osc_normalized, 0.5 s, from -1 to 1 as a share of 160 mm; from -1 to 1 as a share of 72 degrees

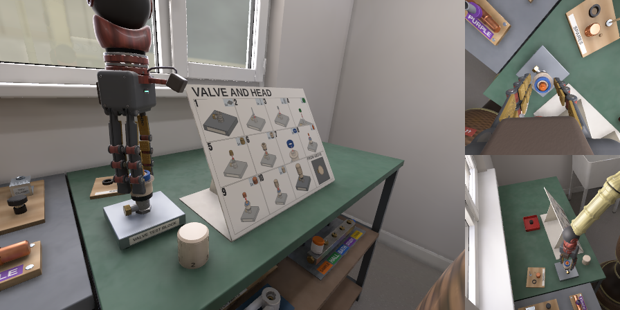R 553 -201 882, 0 0 -100, 41 -91 0, 53. Base. Camera 241 48 1046, 42 -85 -31, -89 -45 4

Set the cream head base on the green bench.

[-0.001, 0.002, -0.002, 0.001, 0.002, -0.361, 0.47, 0.000, 0.000, 0.000]
